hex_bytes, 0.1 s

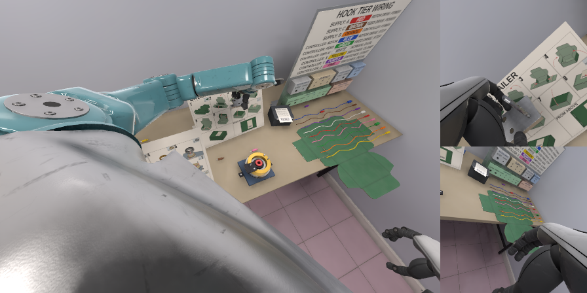R 457 478 -31, 0 100 0, 48 0 88, 57, tips 15 10 124, 24 82 125, 7 83 125. L 79 435 485, 0 100 0, 47 0 -88, 24, tips 17 -20 107, 17 -74 108, 6 -45 63. Base. Head 39 58. Camera 731, 0 85 53, 100 0 0

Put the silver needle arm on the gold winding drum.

80080080080080080068680080080080080080080080080083F8BB8AE8067FB7B5E7D800800800800800800800800800800800800800800
